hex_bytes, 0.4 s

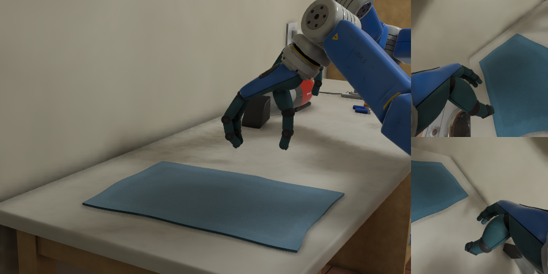R 210 269 1402, 1 100 0, -97 1 25, 62, tips 15 8 124, 21 85 126, 4 86 125. L 98 288 1038, 0 100 -1, 97 0 -24, 62, tips 15 -8 124, 21 -85 126, 4 -86 125. Base. Camera 446, 1 26 96, 100 -2 0

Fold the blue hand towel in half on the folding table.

B4D9FB9BB7ED7EE930A0080C8D97E17FF76E7E78017B37EE7CA55495880F80B92CA038067267E17FF8997E780184D7EE800800800
